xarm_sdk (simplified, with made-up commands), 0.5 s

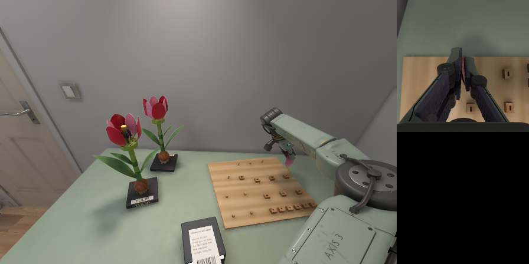R 871 -272 129, 17 -56 -81, -93 -37 5, 3. Base. Head 14 31. Camera 244 22 590, 83 21 -52, 24 -97 0
arm.set_servo_cartesian([870.5, -271.8, 129.5, 176.2, -35.8, -66.3])
arm.set_gripper_position(22)
base.move(0.0, 0.0, 0.0)
head.move(14.0, 31.4)

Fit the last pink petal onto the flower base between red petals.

arm.set_servo_cartesian([848.3, -233.6, 173.2, 182.2, -31.3, -79.5])
arm.set_gripper_position(3)
head.move(13.8, 31.5)
